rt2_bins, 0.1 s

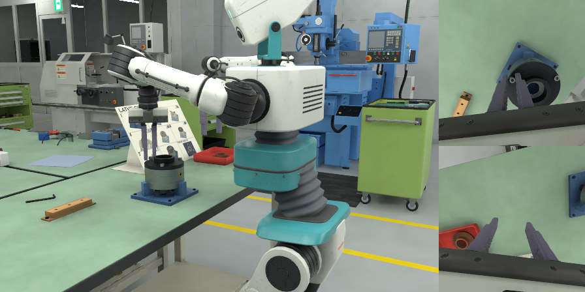R 424 -260 978, 0 0 -100, 35 94 0, 64. L 482 51 931, 0 0 -100, -80 -60 0, 17. Base. Camera -457 1191 1256, 49 -85 -20, -86 -50 0

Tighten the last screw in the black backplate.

0 128 128 128 128 128 128 126 128 128 128 128 128 174 221 128 128 128
